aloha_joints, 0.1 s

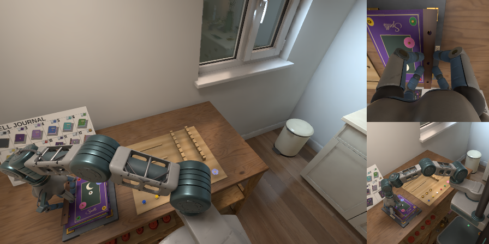R joints -13 -51 60 53 5 69 12, 453 495 91, 1 -5 -100, 66 75 -3, 34, tips 0 -25 157, 30 0 157, 0 28 157, -26 0 157. Torso joints 578. Base. Camera 18 136 795, 69 -24 -69, -33 -94 0
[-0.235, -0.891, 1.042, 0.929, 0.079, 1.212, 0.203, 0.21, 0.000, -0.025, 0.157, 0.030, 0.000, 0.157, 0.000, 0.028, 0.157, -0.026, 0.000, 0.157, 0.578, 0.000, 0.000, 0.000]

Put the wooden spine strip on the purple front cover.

[-0.223, -0.905, 1.044, 0.942, 0.076, 1.193, 0.191, 0.12, 0.000, -0.022, 0.156, 0.023, 0.001, 0.155, 0.000, 0.021, 0.154, -0.020, 0.001, 0.155, 0.578, 0.000, 0.000, 0.000]
